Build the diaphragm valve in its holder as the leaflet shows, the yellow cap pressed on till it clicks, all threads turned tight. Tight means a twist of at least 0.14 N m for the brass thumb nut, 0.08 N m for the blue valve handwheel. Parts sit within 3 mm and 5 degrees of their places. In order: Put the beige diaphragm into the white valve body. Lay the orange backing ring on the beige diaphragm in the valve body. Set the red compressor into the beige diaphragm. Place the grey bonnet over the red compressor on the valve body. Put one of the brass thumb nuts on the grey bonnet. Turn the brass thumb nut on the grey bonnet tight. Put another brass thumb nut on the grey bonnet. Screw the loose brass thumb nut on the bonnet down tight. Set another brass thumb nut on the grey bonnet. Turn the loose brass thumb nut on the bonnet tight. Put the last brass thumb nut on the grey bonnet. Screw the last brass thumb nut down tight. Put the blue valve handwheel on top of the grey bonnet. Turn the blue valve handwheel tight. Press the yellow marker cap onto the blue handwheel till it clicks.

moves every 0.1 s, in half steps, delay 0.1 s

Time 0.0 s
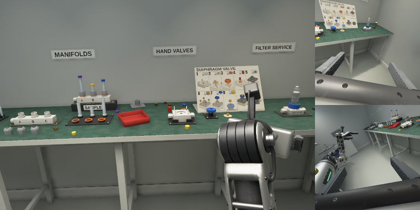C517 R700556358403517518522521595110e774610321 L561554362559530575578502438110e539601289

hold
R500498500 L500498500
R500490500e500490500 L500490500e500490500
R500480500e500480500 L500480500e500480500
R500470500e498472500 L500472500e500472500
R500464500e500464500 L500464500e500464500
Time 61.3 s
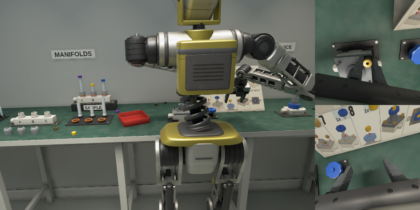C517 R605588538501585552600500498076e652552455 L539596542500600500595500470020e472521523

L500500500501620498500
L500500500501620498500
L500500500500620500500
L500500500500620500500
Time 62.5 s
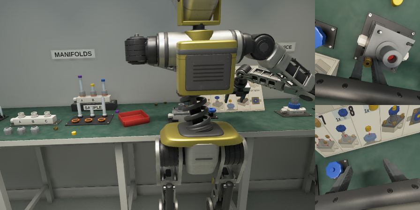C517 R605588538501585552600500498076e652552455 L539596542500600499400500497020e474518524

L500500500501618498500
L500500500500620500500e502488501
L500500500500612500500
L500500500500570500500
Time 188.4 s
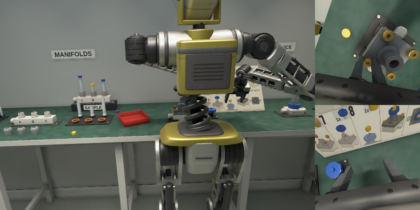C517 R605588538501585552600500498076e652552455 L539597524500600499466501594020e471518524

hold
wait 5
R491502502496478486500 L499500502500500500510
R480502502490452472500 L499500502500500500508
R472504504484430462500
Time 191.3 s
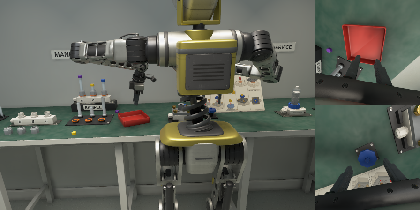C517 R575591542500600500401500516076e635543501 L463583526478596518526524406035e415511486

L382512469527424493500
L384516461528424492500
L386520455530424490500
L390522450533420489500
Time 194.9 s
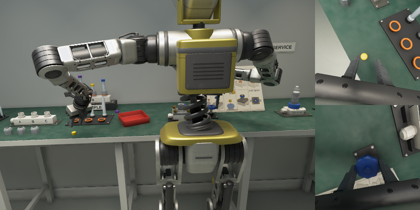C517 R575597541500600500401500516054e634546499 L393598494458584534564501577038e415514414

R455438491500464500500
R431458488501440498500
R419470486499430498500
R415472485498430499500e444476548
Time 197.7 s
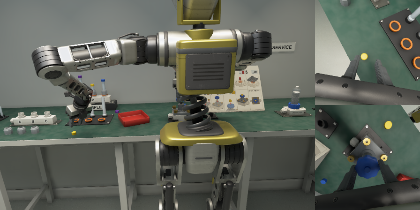C517 R530583533500600500438500422054e601530521 L393598494458584534564501577038e415514414

R500502500502614501500
R500502500502614501500
R500502500502614501500
R500502500502614501500e495528488
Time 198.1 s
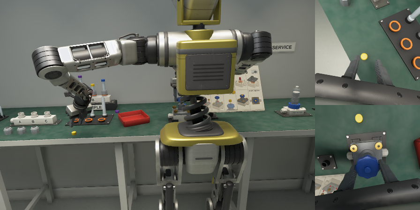C517 R530583533500600500401500485054e601535520 L393598494458584534564500577038e416515414

R500502500500614500500
R500502500500614500500e499506498
R498502499502614501500
R498502499500614500500e499498502
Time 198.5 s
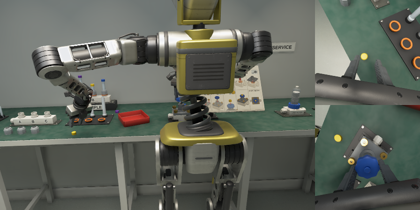C517 R530583533500600500424500565054e600539518 L393598494458584534564501577038e415514414

R498502499500614500500
R498502499500614500500e498502499
R498502499500614500500e499496502
R498502501500614500500
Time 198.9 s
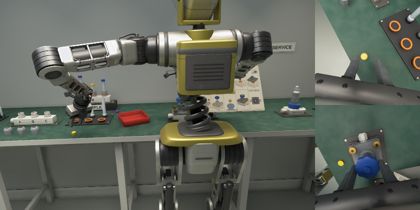C517 R530583533500600500510500599054e600539518 L393598494458584534564501577038e416515414

R498502501500614500500e498498501
R498502501500614500500
R499502502500614500500e499496502
R499502502500614500500
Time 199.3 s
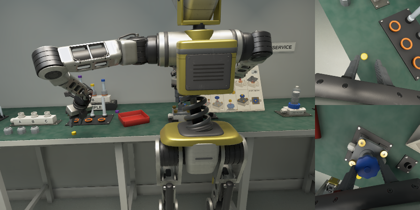C517 R530583533500600500582500557054e600539518 L393598494458584534564500577038e416515414

R499502502500614500500e498500499
R499502502500614500500e498498501
R499502502500614500500
R499502502500614500500e498502499
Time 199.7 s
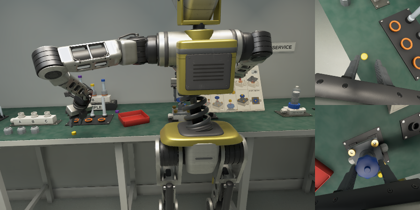C517 R530584533500600500597500476054e600539518 L393598494458584535564500577038e415514414

R499502502500614500500
R502502501500614500500
R502502501500608500500
R502502501500568500500
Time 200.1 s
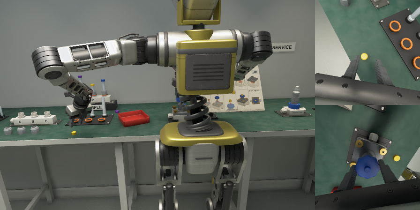C517 R530584533500600500546500411054e599541517 L393598494458584534564501577038e416514414

R502502501500524500500
hold
hold
R502502501500450500510
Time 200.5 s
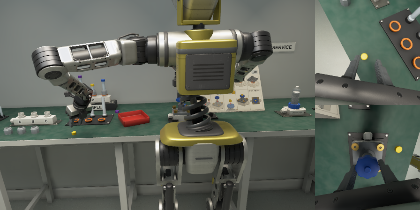C517 R530584533500600500527500404054e598544516 L393598494458584534564500577038e415514414

R502502501500400500500
R500502500500380500500
R498500499500380500500
R498498499500382500500
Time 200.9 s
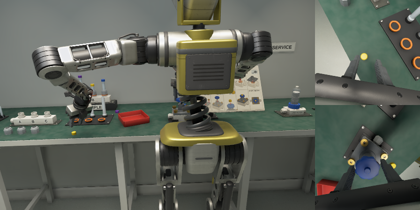C517 R530584533500600500583500444064e600540518 L393598494458584534564501577038e416515414

R500498500500382500500
R500500500500380500500
R500500500500380500500
R500500500498380499500
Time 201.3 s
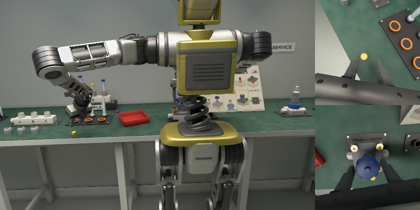C517 R530584533500600500596500529064e601534520 L393598494458584534564501577038e415514414

R500500500498382499500
R500500500500382500500
R500500500500380500500
R500500500500380500500
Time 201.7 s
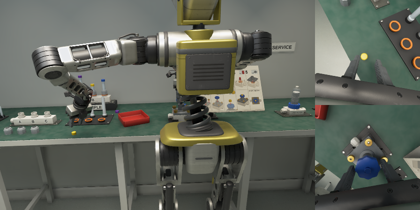C517 R530584533500600500537500593064e601529522 L393598494458584534564501577038e415514414

R500500500500382500500
R500500500500382500500
R500500500498380499500
R500500500498380499500
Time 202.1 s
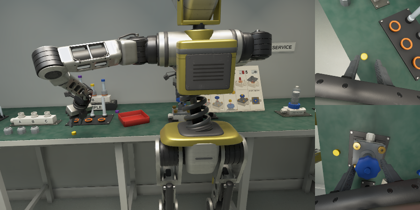C517 R530584533500600500450500587064e601525523 L393598494458584534564501577038e415514414

R500500500500380500500
R500500500500382500500
R500500500500382500500
R500500500500380500500
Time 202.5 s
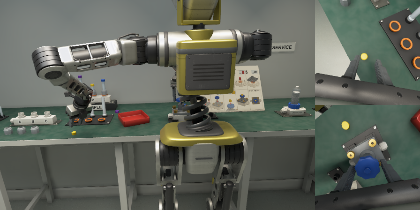C517 R530584533500600500401500516064e601522523 L393598494458584534564501577038e415514414

R502498501500396500483
R500500500498480499500
R500500500500570500500
R500502500500612500500
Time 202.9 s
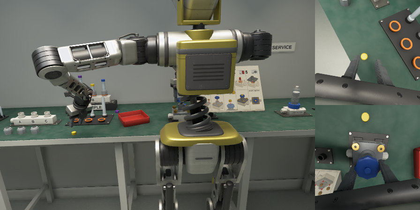C517 R530584533500600500403500476054e601520524 L393598494458584534564501577038e415514414

R500502500500620500500
R500500500500620500500
R500500500500620500500
R500500500500618500500
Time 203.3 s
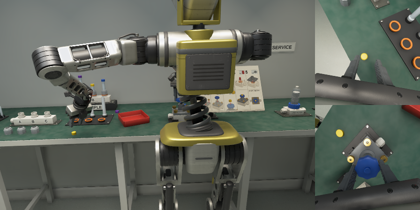C517 R530584533500600500421500561054e601522523 L393598494458584534564501577038e415514414

R500500500500618500500
R500500500502620501500e502522494
R500500500502620501500
R500500500500620500500
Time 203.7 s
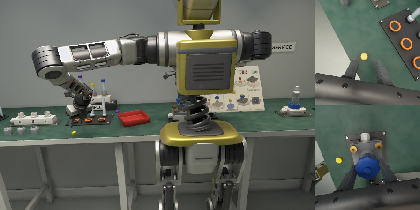C517 R530584533500600500498500600054e601526522 L393598494458584534564501577038e415514414

R500500500502618501500
R500500500502618501500
R500500500500620500500
R500500500502620501500
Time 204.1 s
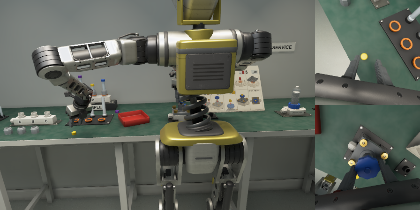C517 R530584533500600499569500572054e601530521 L393598494458584534564501577038e415514414

R500500500502618499500
R500500500500618500500
R500500500500620500500
R500500500501620498500
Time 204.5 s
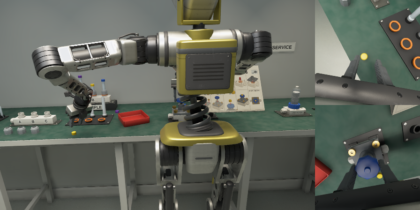C517 R530584533500600500598500480054e601535520 L393598494458584534564501577038e415514414

R500500500500620500500
R500500500500618500500
R500500500501610498500
R500500500500570500500
